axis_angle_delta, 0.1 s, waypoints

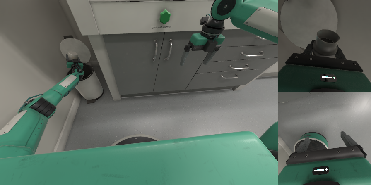R 489 -311 679, 0 0 -100, 0 -100 0, 110. L 918 496 496, 90 38 22, -43 75 50, 65. Camera 128 -8 948, 60 -6 -79, -10 -100 0

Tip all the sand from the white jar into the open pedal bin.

right position: 0.0 0.0 0.1
left position: 0.0 0.0 0.0; rotation: -0.85 -0.52 -0.08 0.2; gripper: 5.6
